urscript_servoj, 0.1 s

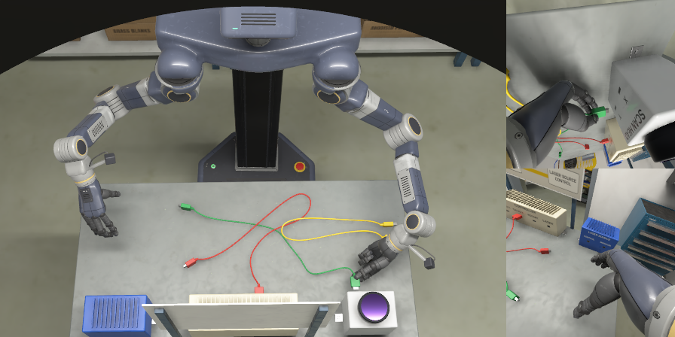R joints 94 52 -56 101 79 -90 -1, 401 -401 148, 0 37 -93, 100 0 0, 96, tips 15 -12 123, 21 106 124, 4 106 125, -13 107 122, -28 104 102. L joints 71 52 -71 73 90 -74 114, 553 295 53, 55 -83 -12, 10 -8 99, 7, tips 15 -36 125, 24 -58 126, 6 -57 126, -10 -42 56, -22 -42 51. Torso joints 581. Base. Camera 1004 -3 1866, -40 0 -92, -1 100 0
servoj([1.6351, 0.9129, -0.9735, 1.7665, 1.3802, -1.5722, -0.0115]) # right
rq_move(0) # right
set_thumb([0.015, -0.012, 0.123]) # right
set_index([0.021, 0.106, 0.124]) # right
set_middle([0.004, 0.106, 0.125]) # right
set_ring([-0.013, 0.107, 0.122]) # right
set_little([-0.028, 0.104, 0.102]) # right
servoj([1.2347, 0.9010, -1.2398, 1.2770, 1.5786, -1.2977, 1.9925]) # left
rq_move(237) # left
set_thumb([0.015, -0.036, 0.125]) # left
set_index([0.024, -0.058, 0.126]) # left
set_middle([0.006, -0.057, 0.126]) # left
set_ring([-0.010, -0.042, 0.056]) # left
set_little([-0.022, -0.042, 0.051]) # left
set_torso([0.581])
set_base([0.000, 0.000, 0.0000])

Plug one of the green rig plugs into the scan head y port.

servoj([1.1938, 0.9204, -1.2267, 1.2328, 1.5870, -1.2997, 1.9721]) # left
rq_move(255) # left
set_thumb([0.017, -0.055, 0.118]) # left
set_index([0.022, -0.049, 0.123]) # left
set_middle([0.005, -0.048, 0.121]) # left
set_little([-0.021, -0.042, 0.051]) # left
set_base([0.000, 0.000, -0.0001])
